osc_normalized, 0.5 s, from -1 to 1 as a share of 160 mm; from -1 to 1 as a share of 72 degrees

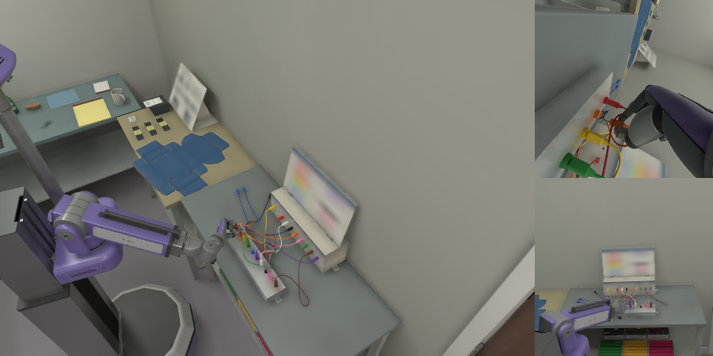R 629 -43 95, 90 17 -40, -19 98 1, 0, tips 14 37 123, 17 58 122, 7 33 70, -8 29 63, -17 31 56. Base. Camera 467 -1046 1392, 21 68 -70, 95 -32 -3

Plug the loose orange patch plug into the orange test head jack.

[0.005, -0.006, 0.092, 0.027, 0.014, 0.000, 1.00, 0.000, 0.000, 0.000, 0.000, 0.000, 0.000, 0.000, 0.000, 0.000, 0.000, 0.000, 0.000, 0.000, 0.000, 0.000, 0.000, 0.000, 0.000]
